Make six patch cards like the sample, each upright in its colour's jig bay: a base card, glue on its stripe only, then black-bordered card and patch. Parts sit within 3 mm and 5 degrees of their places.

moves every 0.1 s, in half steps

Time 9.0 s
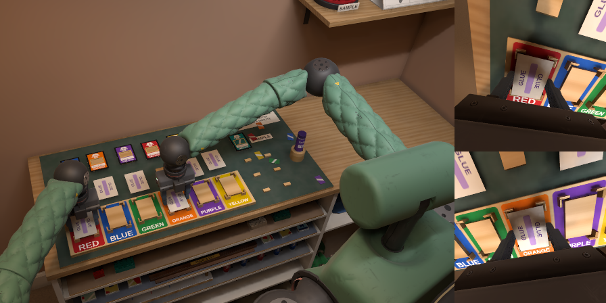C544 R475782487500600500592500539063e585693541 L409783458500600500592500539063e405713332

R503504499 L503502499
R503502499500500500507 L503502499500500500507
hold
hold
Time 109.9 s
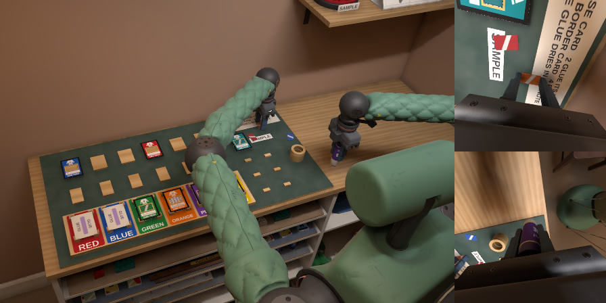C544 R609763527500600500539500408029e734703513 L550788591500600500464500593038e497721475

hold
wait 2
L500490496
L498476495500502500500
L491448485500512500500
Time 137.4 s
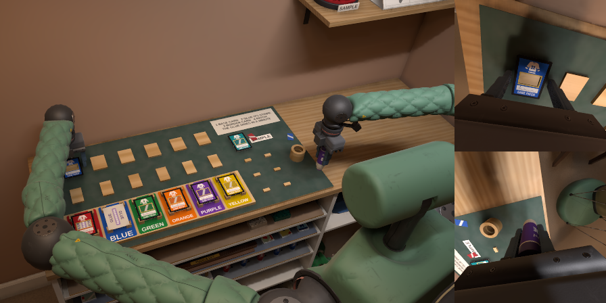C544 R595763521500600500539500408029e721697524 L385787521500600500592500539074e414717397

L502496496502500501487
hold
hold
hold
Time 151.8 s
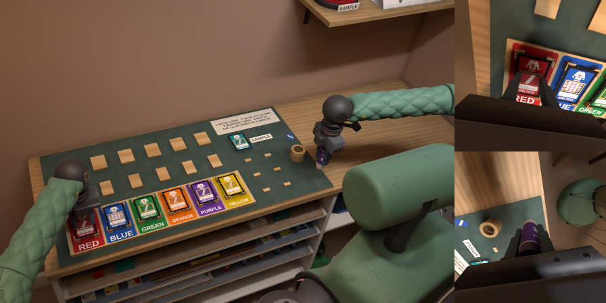C544 R595763521500600500539500408029e721697524 L409781459500600500592500539038e405714333

L501500498500502500500
L501500498500502500506
hold
hold
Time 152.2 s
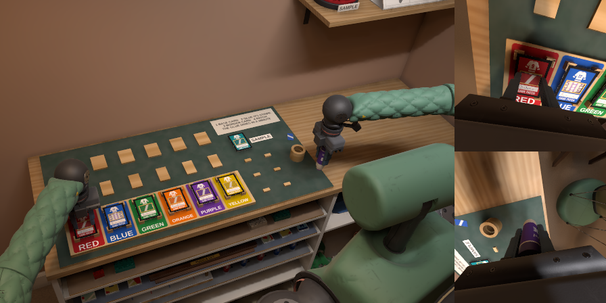C544 R595763521500600500539500408029e721697524 L409782459500600500593500538038e405714333

hold
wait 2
L501494498
L501490498502500501486
hold
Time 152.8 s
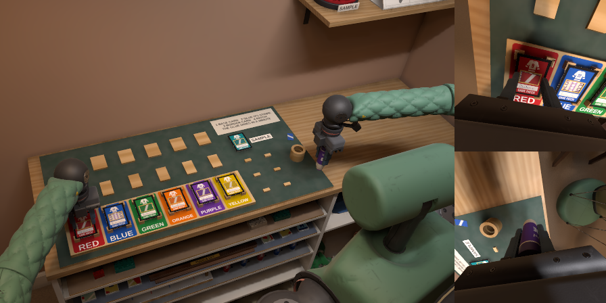C544 R595763521500600500539500408029e721697524 L409781459500600500593500538044e405714333

L501494498
hold
hold
L500500500
L501502498
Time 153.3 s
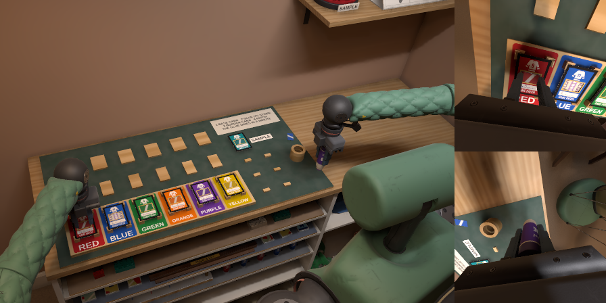C544 R595763521500600500539500408029e721697524 L409781459500600501593500538030e405714333

L501504498
L501504498
hold
L501504498
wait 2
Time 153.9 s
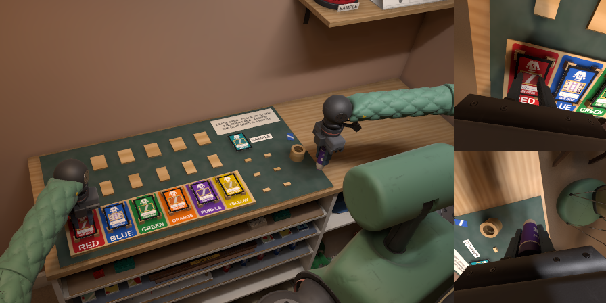C544 R595763521500600500539500408029e721697524 L409782459500600501593500538029e405714333

L503496499
L503492499500500500519
L501490498
hold
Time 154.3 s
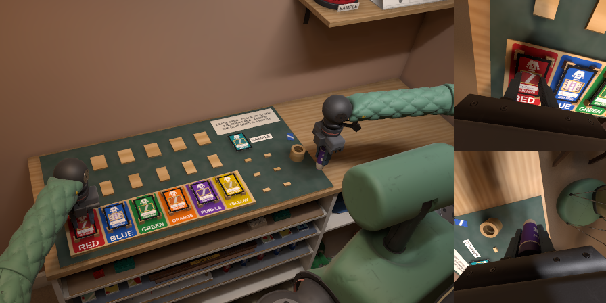C544 R595763521500600500539500408029e721697524 L409781459500600501593499538046e405714332

hold
hold
L503498499
L503500499500498500500
L501502498
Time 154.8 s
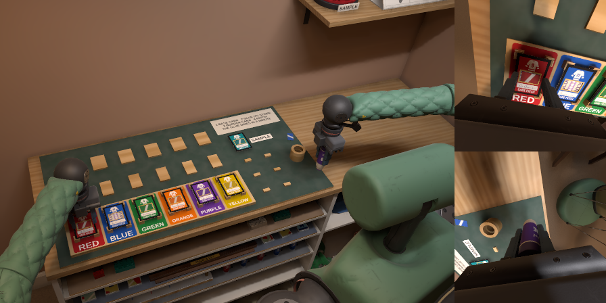C544 R595763521500600500539500408029e721697524 L410781459500600501592500539048e405714332

L501504498
L501504498
hold
L497498497
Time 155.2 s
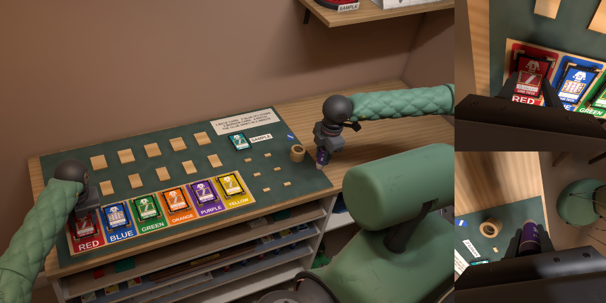C544 R595762521500600500539500408029e721697524 L410782459500600501592500539048e405714333

L493498495
L492500494
L492500494
hold
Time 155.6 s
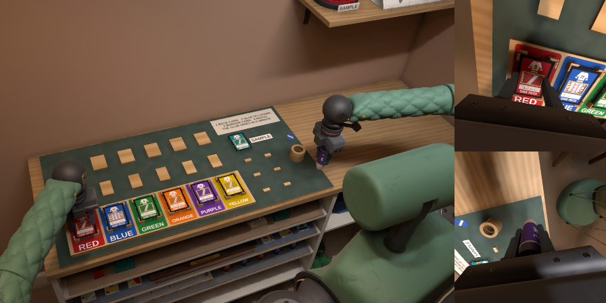C544 R595763521500600500539500408029e721697524 L408782458500600501592500539048e405714332

L499498497
L501494498
L501490498500500500481
L504490500
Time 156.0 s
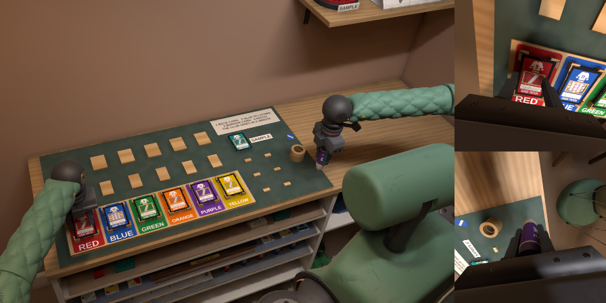C544 R595763521500600500539500408029e721697524 L408781458500600500592499539045e405714332

L508492501
L509496504
L507498503
L504500500
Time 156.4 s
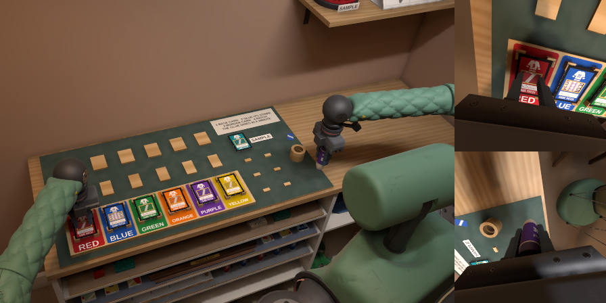C544 R595762521500600500539500408029e721697524 L409781459500600500592500539029e405714332

L503504499
L501506498
L501504498
L501502498
hold
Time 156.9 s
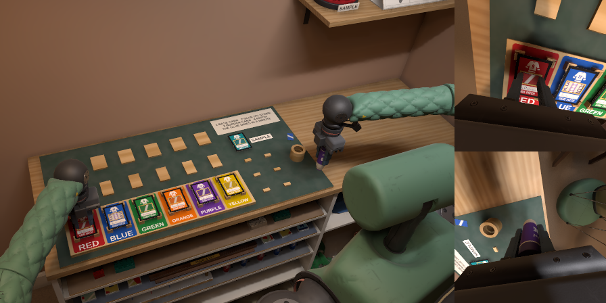C544 R595762521500600500539500408029e721697524 L409782459500600500592500539029e405714333

hold
L501492498
L506482500e498488514
L532472518500494500500e497486533
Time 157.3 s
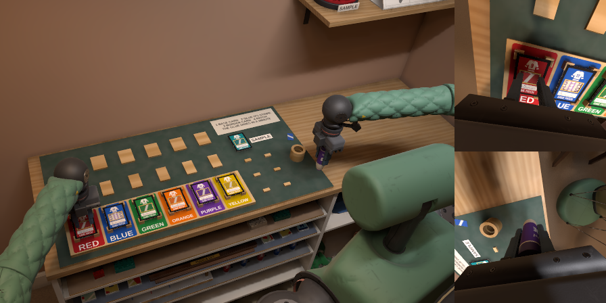C544 R595763521500600500539500408029e721697524 L410780460500600500592500539029e405713333

L560466538500488500519
L582478554500486500500
L591490562500484500500
L595498564500482500500
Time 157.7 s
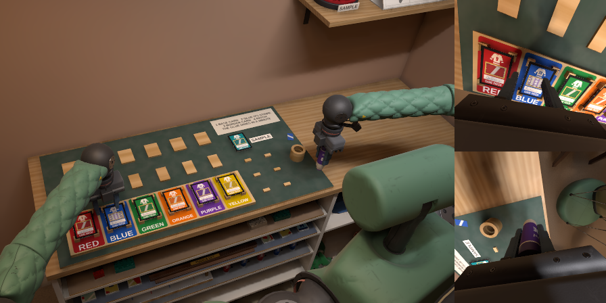C544 R595763521500600500539500408029e721697524 L428777472500600500587500550048e404712345

L595498564500480500500
L590496560500482500500e506502589
Re493494506 L594496561500482500500e512500596
L592498560502482501500e513500597
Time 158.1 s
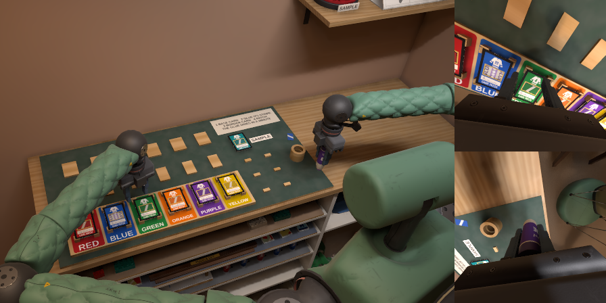C544 R595763521500600500539500408029e721696524 L448777486500600500579500562048e405712364

L592500560501482498500
L589494561501482498500
L590498560500480500500
L590498560502480501500
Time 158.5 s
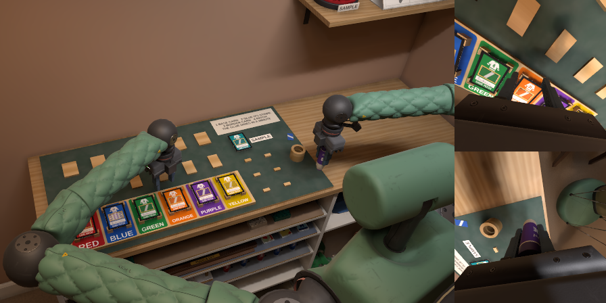C544 R595763521500600500539500408029e721696524 L468776500500600500569500572048e410713385

L592496560503482499500e533506596
L592498560501482498500e539504599
L592496560500482500500
L592496560500482500500
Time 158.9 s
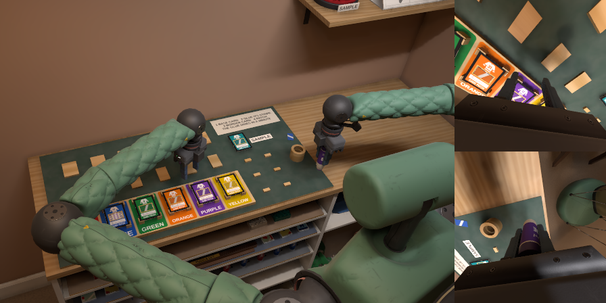C544 R595763521500600500539500408029e721696524 L485776512500600500560500580048e418714405

L592498560502482501500
L589498557502482501500
L590496560501482498500
L592496560501482498500
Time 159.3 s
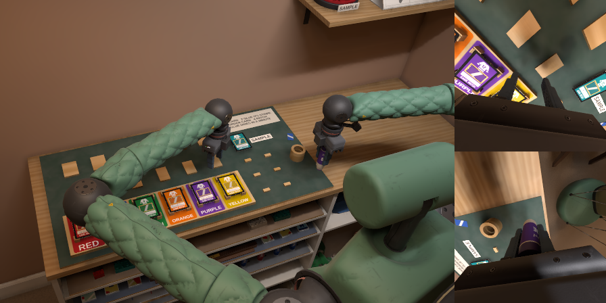C544 R595763521500600500539500408029e720696524 L508777527500600500546500589048e429715425

L588496559502482501500
L590496560502482501500e575504586
Re496504505 L592496560503482499500e578502583
L592496560501482498500
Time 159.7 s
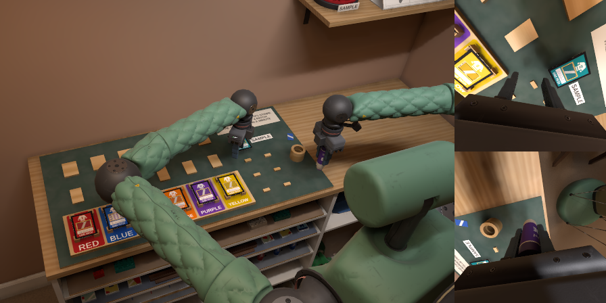C544 R595763521500600500539500408029e720696524 L528777541500600500533500594048e444715443

L590498560500482500500
L592494560502482501500
L592496560502480501500
L592496560503480499500
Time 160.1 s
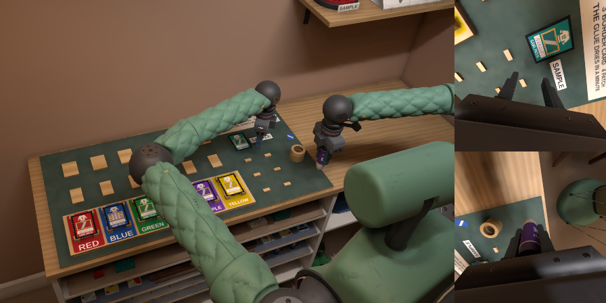C544 R595763521500600500539500408029e720697524 L548776555500600500519500598048e463715458

L590496560503482499500
L590496560502482501500
L590498560500482500500
L592502560501482498500
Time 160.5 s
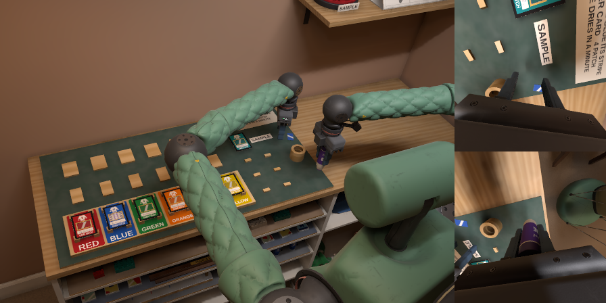C544 R595763521500600500539500408029e720696524 L568777569500600499506501600048e484715470

L581512554503482499500
L558532537502484501500
L529546519502488501500
L507532505
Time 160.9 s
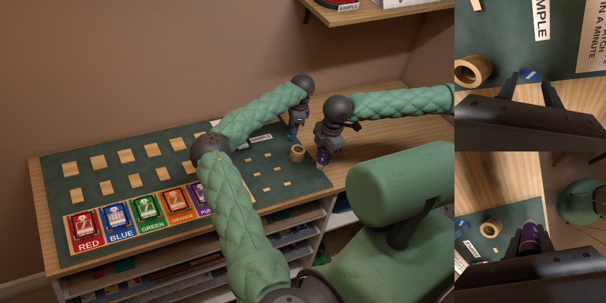C544 R595763521500600500539500408029e720696525 L579785576500600500495500600048e501719476

L501510498503498499500
hold
hold
hold
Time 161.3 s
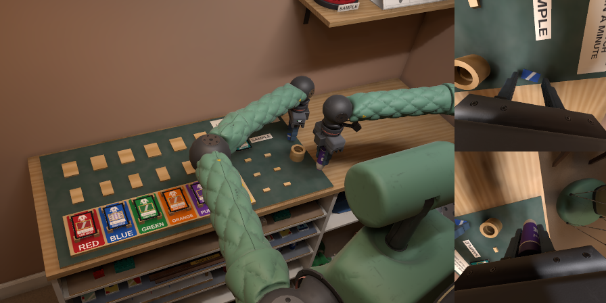C544 R595763521500600500539500408029e720696524 L579785576500600500495500600048e501720476

hold
hold
L498496495
hold
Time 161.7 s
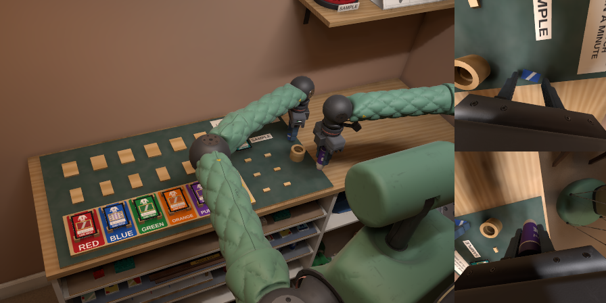C544 R595763521500600500539500408029e720696524 L579785576500600500495500600048e501720476

hold
hold
L498500499500510500500
L496506498500518500500
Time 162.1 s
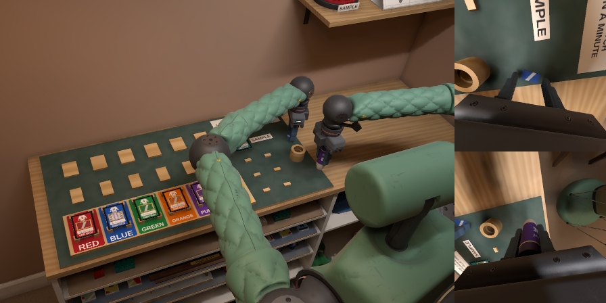C544 R595763521500600500539500408029e720696524 L579786576500600500500500600048e500720476

L498506499500512500500
L499504497
L500506496500502500500
L499508497
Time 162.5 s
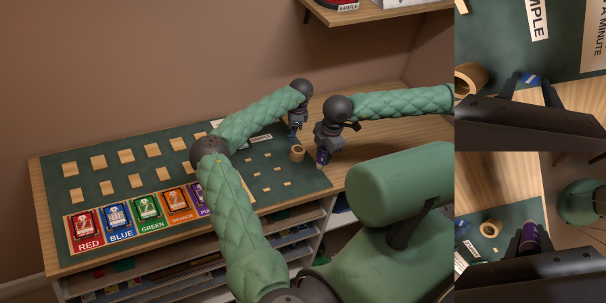C544 R595763521500600500539500408029e720696524 L578788576500600500504500600048e501721476

hold
hold
L500500496500500500487
hold
hold
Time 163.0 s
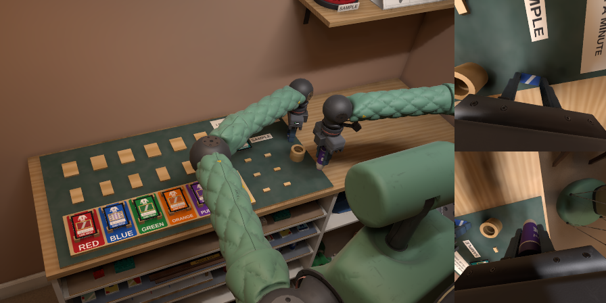C544 R595763521500600500539500408029e720696524 L578788576500600500504500600037e501721476

hold
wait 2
L501490498
L498478495
L488448488500504500500
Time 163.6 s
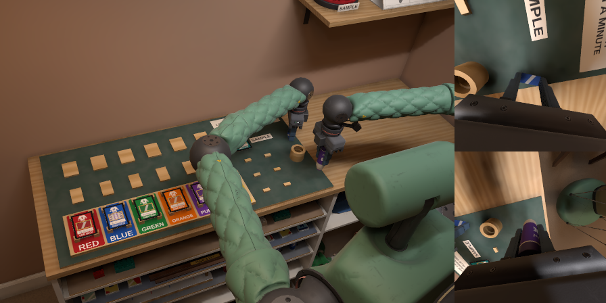C544 R595763521500600500539500408029e720696524 L578786576500600500504500600037e501720476

L473430478500510500500
L448444459500514500500
L425474442500518500500
L412492437500518500500
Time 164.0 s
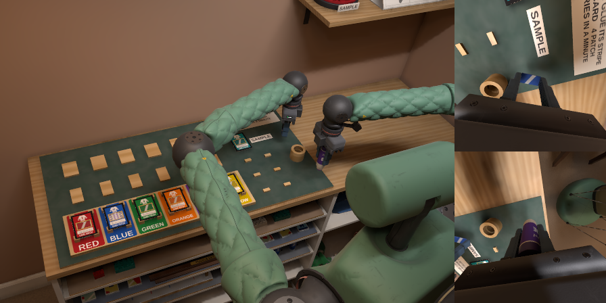C544 R595763521500600500539500408029e720696525 L568776568500600500514500599037e486715471

L411498434500518500500
L413498433500520500500
L415498434498520499500
L413498433498518499500
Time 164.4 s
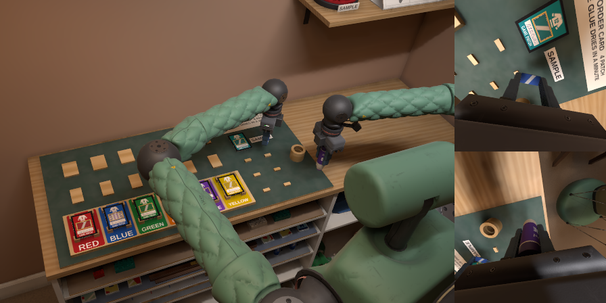C544 R595763521500600500539500408029e720697524 L549776555500600501528499596037e465714460

L413500433498518499500
L411500434499518502500
L414498436499518502500
L416498436498518499500
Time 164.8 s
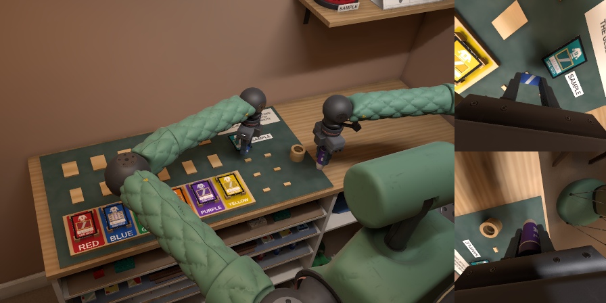C544 R595763521500600500539500408029e720697524 L533776543500600501539499592037e447714446

L413498433498518499500
L413498433500518500500
L414498436500518500500
L414498436500518500500
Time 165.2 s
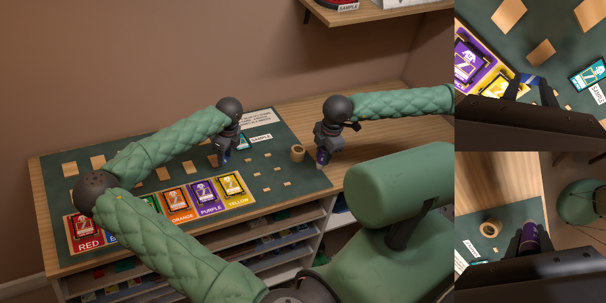C544 R595763521500600500539500408029e720697524 L512776527500600501553499585037e432714428

L416498436500518500500
L416496436497518501500
L416496436497518501500
L414498436500518500500
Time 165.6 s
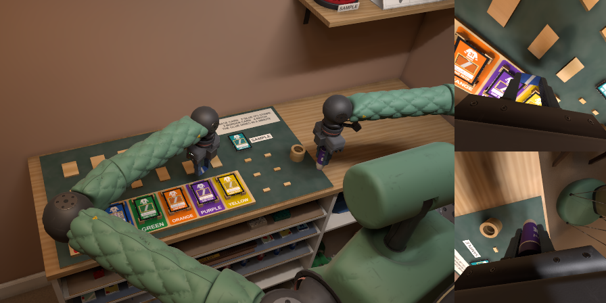C544 R595763521500600500539500408029e721697524 L493776513500600500564500577037e420714410

L414498436500518500500
L416498436500518500500
L416498436500518500500
L414498436499518502500e473498419
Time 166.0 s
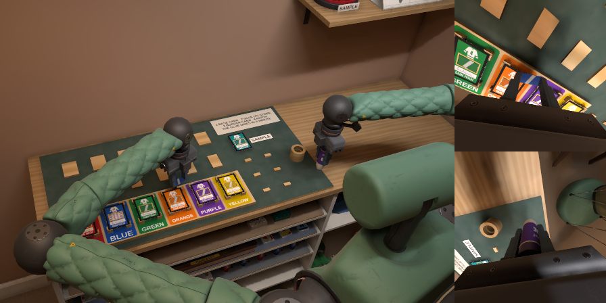C544 R595763521500600500539500408029e721697524 L474776500500600501574499567037e411714390

Re493498506 L414496436499518502500e476494418
L415496434500518500500e478494417
Re493508506 L415500434498518499500
L413494438500518500500
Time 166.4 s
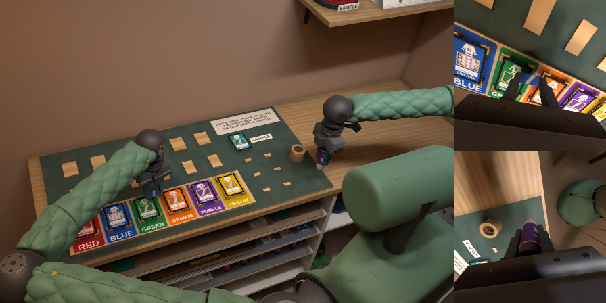C544 R595763521500600500539500408029e721698524 L458777488500600501582500558037e406712370

L412496435500518500500
L415502434500518500500
L418500437500518500500
L436512451499516502500
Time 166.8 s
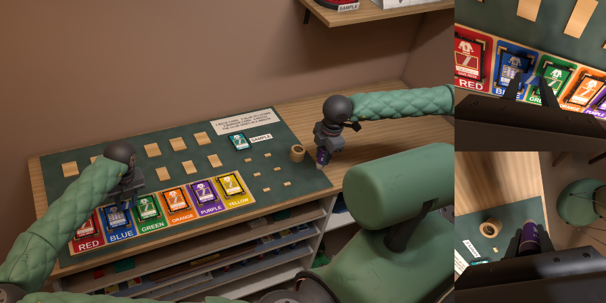C544 R595763521500600500539500408029e721697524 L437777472501600501590499544037e404712350

L458524467499512502500
L479520483
L494510493
hold
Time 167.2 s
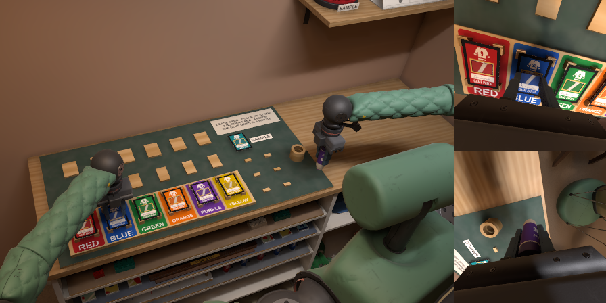C544 R595763521500600500539500408029e721697524 L431781468500600500592500539037e404714345

hold
hold
hold
hold
L502498501
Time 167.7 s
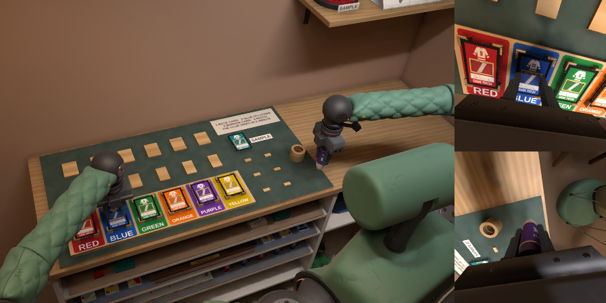C544 R595763521500600500539500408029e721697524 L431781468500600500592500539037e404714345

hold
hold
hold
L499500497
hold
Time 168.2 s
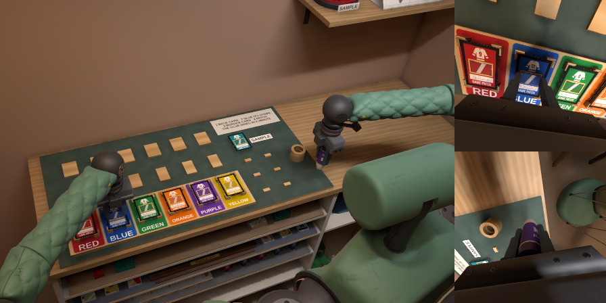C544 R595763521500600500539500408029e721697524 L431781468500600500592500539037e404714345

L501502498
L501500498500502500507
L501500498
hold
hold
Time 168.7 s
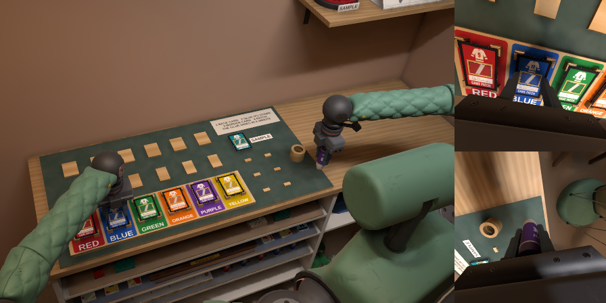C544 R595763521500600500539500408029e721697524 L431782468500600500592500538044e404714345

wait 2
L499494497
L499490497500500500485
L501490498
hold
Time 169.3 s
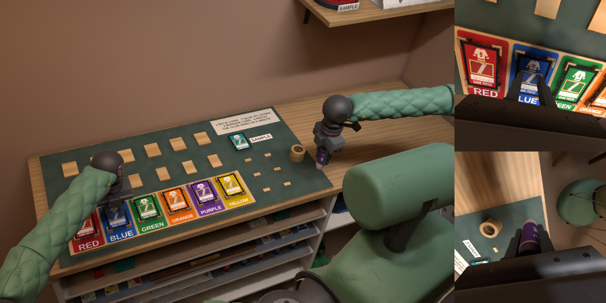C544 R595763521500600500539500408029e721697524 L431781468500600500592500538030e404714345

hold
hold
L501500498
L501504498
L501506498
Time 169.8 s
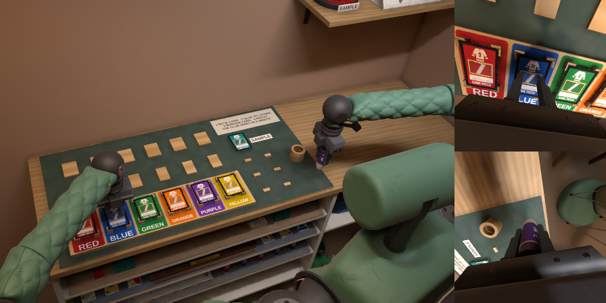C544 R595763521500600500539500408029e721697524 L431782468500600500592500538029e404714345

L499504497
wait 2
L501500498
hold
R499496502
R492496518 L501490498
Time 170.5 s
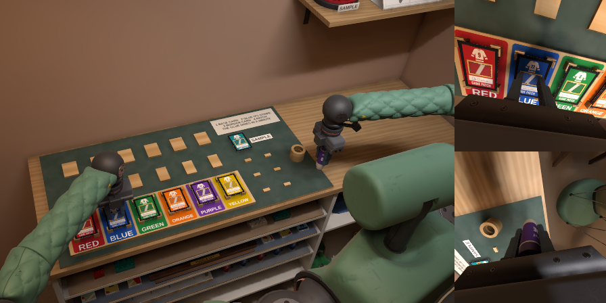C544 R595763521500600500539500408029e721697524 L431782468500600500592500538029e404714345

R482498538 L501476498
R471498559 L501442498
R464498576e450480531 L501410498500500500540e498468506
R462498580e450478531 L501392498500500500540e500460506
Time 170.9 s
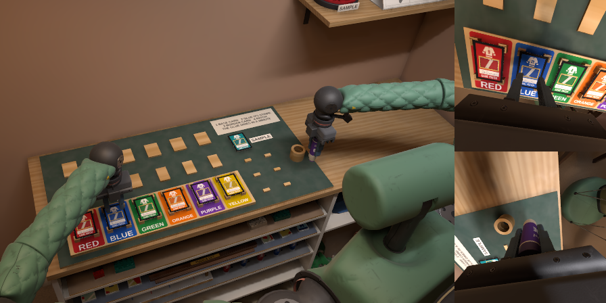C544 R589763534500600499539499408029e714695528 L431771468500600500592500538029e404710345

R463498578e450484531 L504392500500500500540e502462512
R468500565e456490527 L509408504500500500538
R478502547 L514434508
R490502524 L508466506
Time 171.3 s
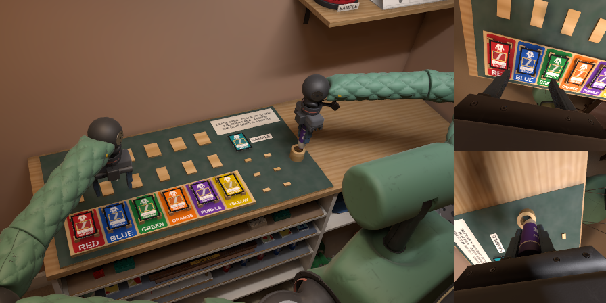C544 R582764548500600500539500408029e707693533 L433752470500600500592500538080e404703346

R498498506 L504488502
R499496497
hold
hold
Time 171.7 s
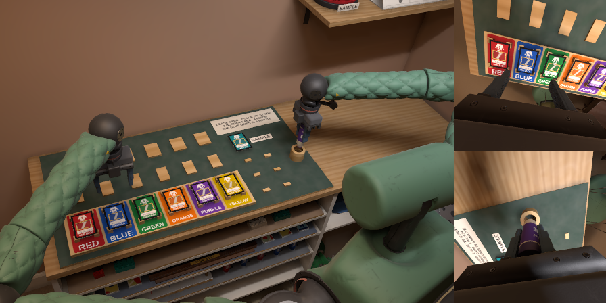C544 R581764549500600500539500408029e706693533 L433750470500600500592500538080e404703347

hold
hold
R501508498
R499520497
R499526497
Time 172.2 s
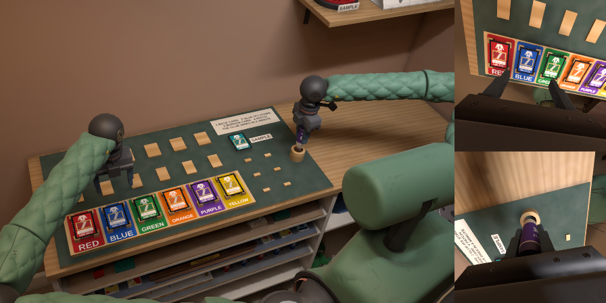C544 R581766549500600500539500408029e706693533 L433751470500600500592500538080e404703347

R501526498
R501526498
R501522498
R502510496
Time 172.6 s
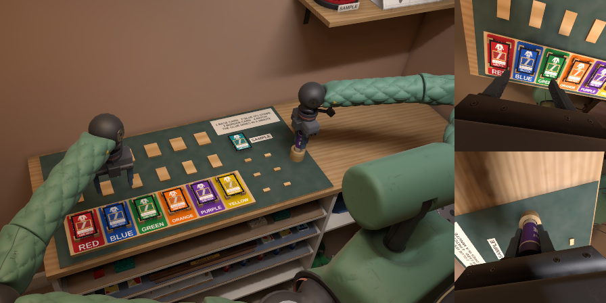C544 R581773549500600500539500408029e705695534 L433751470500600500592500538080e404703347

hold
hold
hold
R499504497
R499510497
